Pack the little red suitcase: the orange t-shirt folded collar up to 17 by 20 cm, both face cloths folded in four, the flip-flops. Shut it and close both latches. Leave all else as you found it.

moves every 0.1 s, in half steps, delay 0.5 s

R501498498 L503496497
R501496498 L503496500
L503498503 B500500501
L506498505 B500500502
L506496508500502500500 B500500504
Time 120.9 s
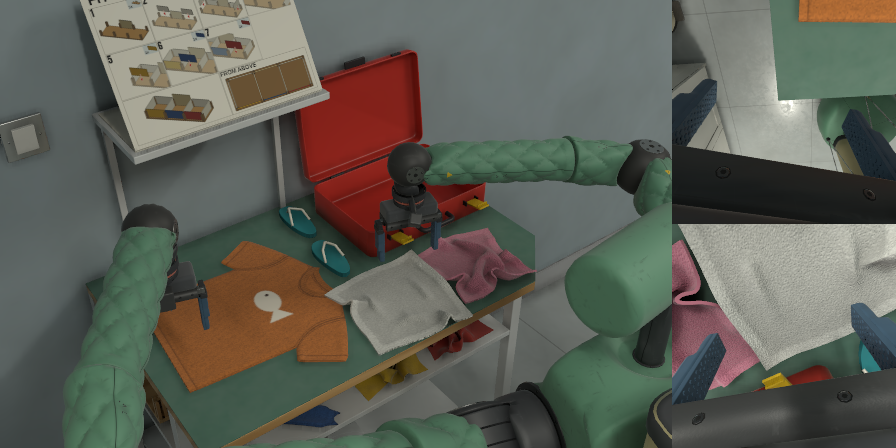C535 R533764597500600500404500470110e657726613 L424739513500600500595500530110e436686386

L508496512 B500500505
L508496515502502501500 B500500506
L510496516500504500500 B500500507
L511496518500504500500 B500500508
L513498522500504500500 B500500509
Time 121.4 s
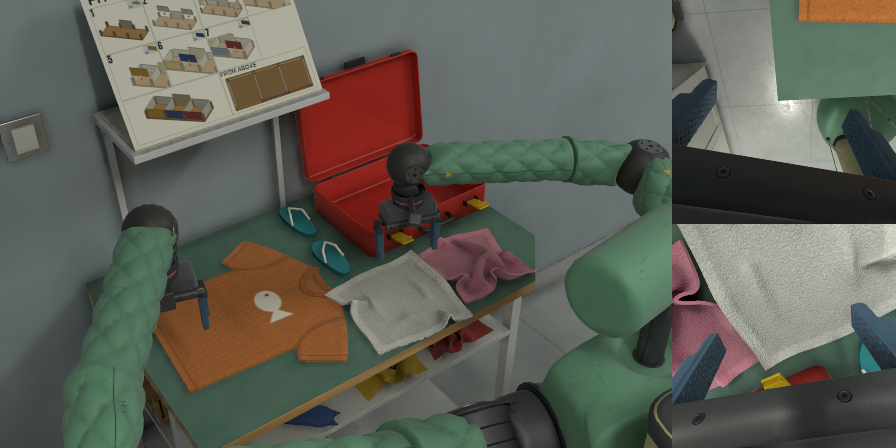C535 R532764597500600500405500470110e657726613 L424740513500600500595500530110e435687387

L513496524500504500500 B500500510
L514496527500504500500 B500500511
L512496529502504501500 B500500511
L515496531502506501500 B500500512
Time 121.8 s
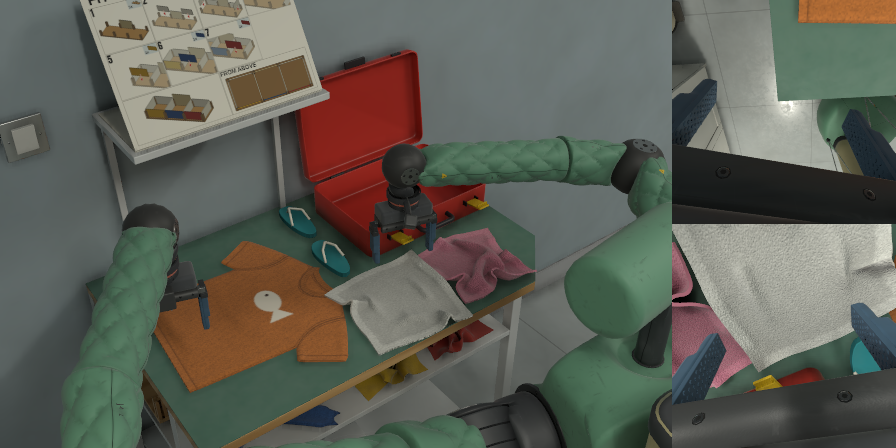C535 R530764596500600500405500469110e654726614 L424739513500600500596500530110e434688387

L517496533500506500500 B500500513
L516496534500506500500 B500500514
L517496535500506500500 B500500514
L519496537500506500500 B500500514
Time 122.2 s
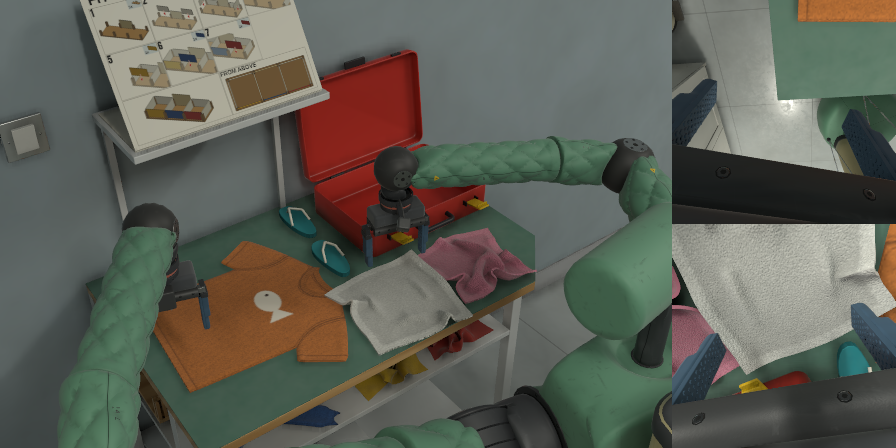C535 R526764593500600500406500466110e649725615 L424739513500600500596500530110e433690387

L519498537500506500500 B500500515
L517496538502506501500 B500500515
L519496540503506500500 B500500515
L519496540501506498500 B500500515
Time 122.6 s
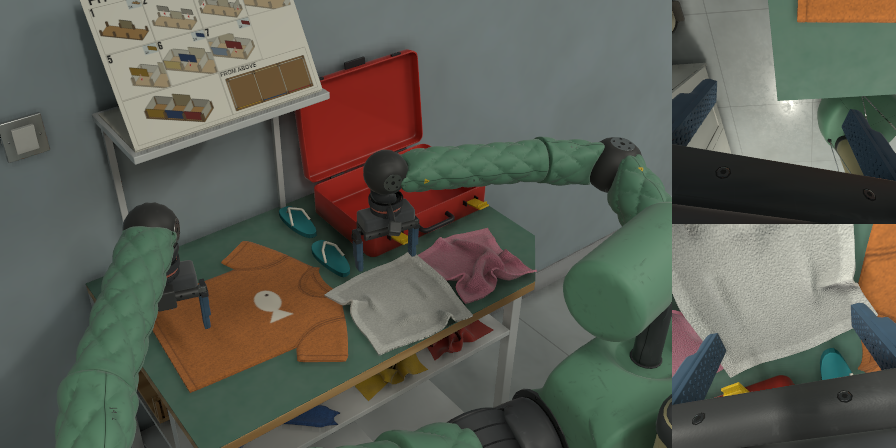C535 R520764590500600500407500462110e643725617 L424739513500600500596500529110e432690387

L519496537500506500500 B500500515
L519496537500506500500 B500500515
L519496537502506501500 B500500515
L517496538502506501500 B500500515
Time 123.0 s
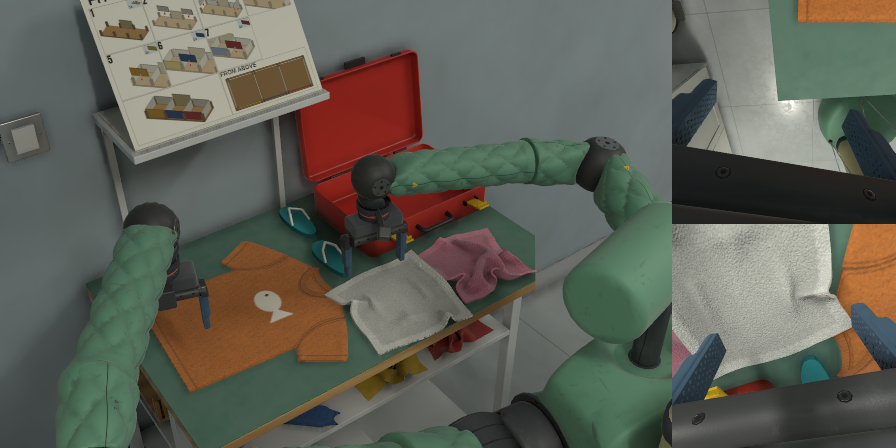C535 R514764586500600500409500459110e635725618 L424739514500600499596500529110e433685387

L517496535500506500500 B500500513
L517496533501506498500 B500500513
L517498533 B500500513
L515496531502504501500 B500500513
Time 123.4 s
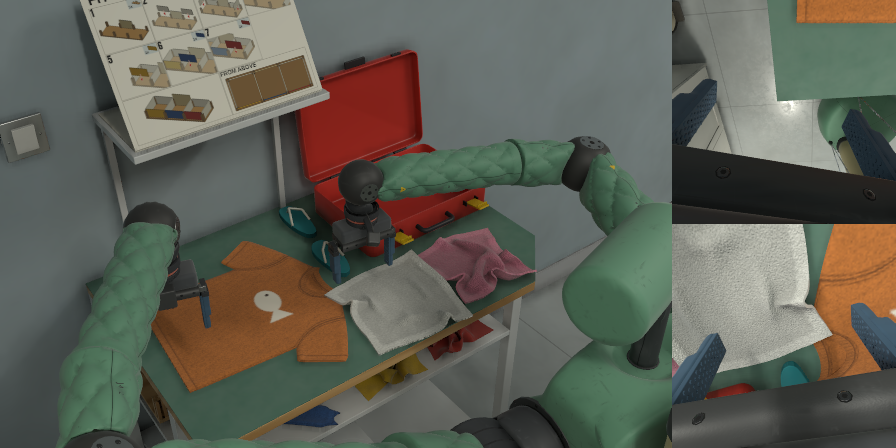C535 R508764582500600500411500455110e628725619 L424739514500600499596500529110e436678388

L514496527500506500500 B500500511
L515496526500506500500 B500500511
L513496524 B500500510
L512496523500502500500 B500500509
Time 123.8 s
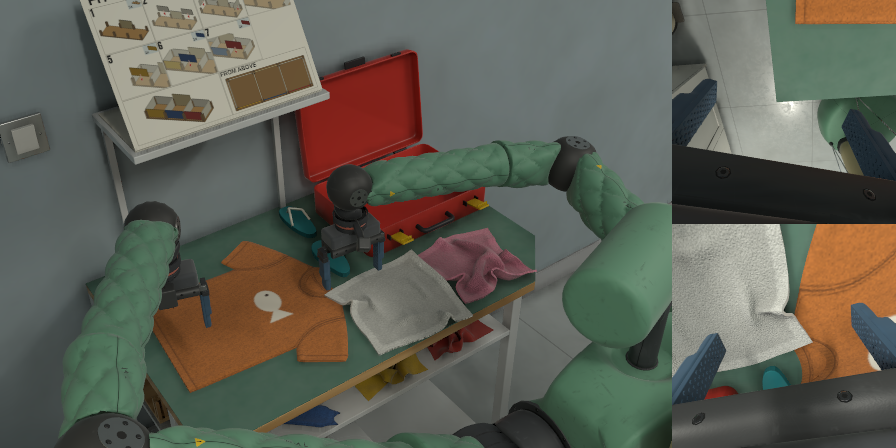C535 R502764578500600500413500451110e621725619 L424739514500600500596500529110e438673388

L510496519500504500500 B500500508
L510496516 B500500507
L508496512502502501500 B500500505
L507496511 B500500504
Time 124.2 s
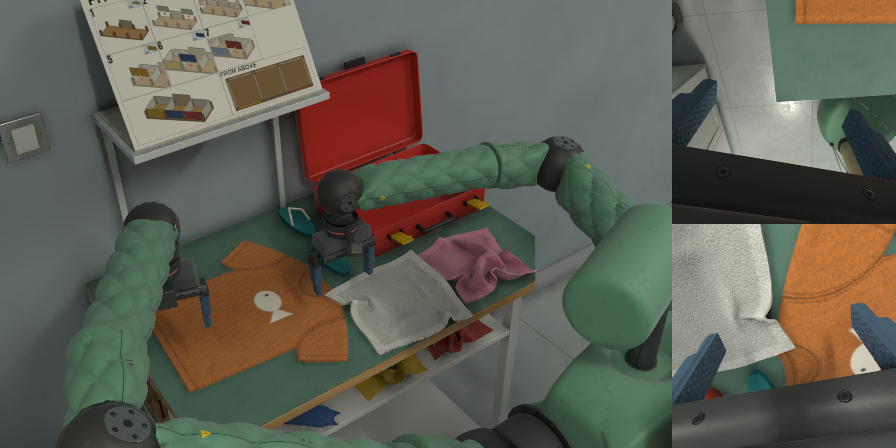C535 R497764573500600500415500448110e613725619 L424739514500600500596500529110e440668389

L506496508500502500500 B500500503
L506496505 B500500503
hold
hold
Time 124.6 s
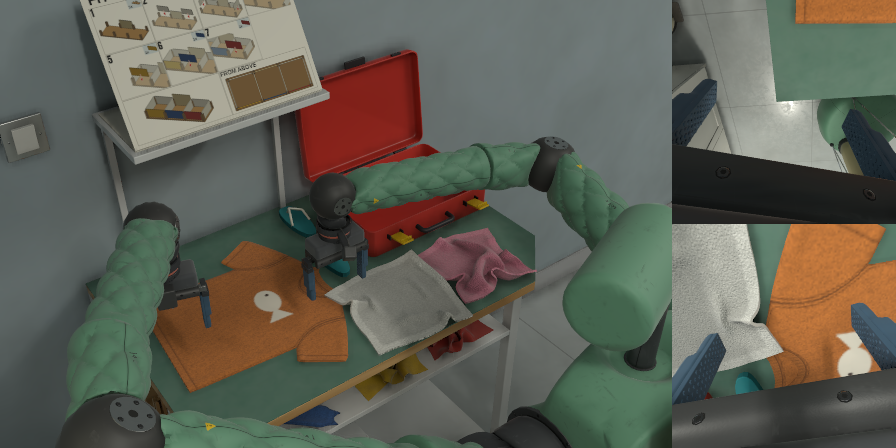C535 R495764571500600500416500446110e610725619 L424739514500600500596500529110e441666389

hold
R502498501500506500497 L502502504500506500497
R502502504500514500491 L501508508500512500491
R499504507500524500500 L501518514500520500500
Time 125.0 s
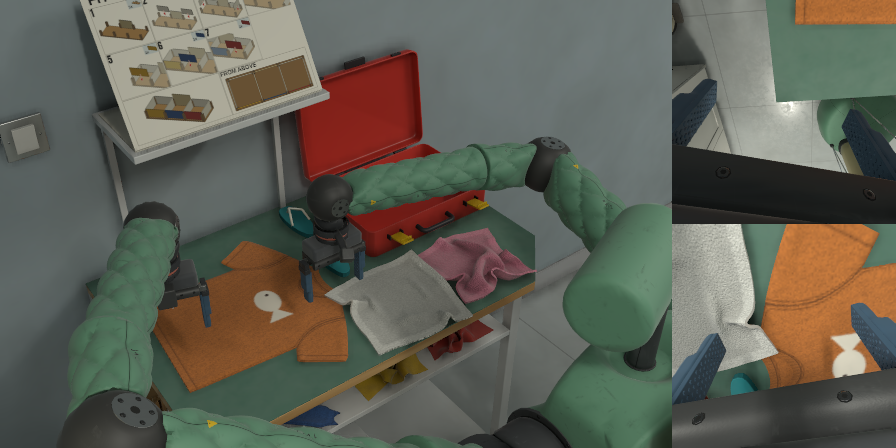C535 R493764570500600500416500445110e608725619 L424739514500600500596500529110e442665389

R498506509500532500495 L500522518500526500495
R498506509500536500500 L499524520500528500500
R499506510500534500494 L499522520502528501494
R499506510502534501500 L499524520502528501500
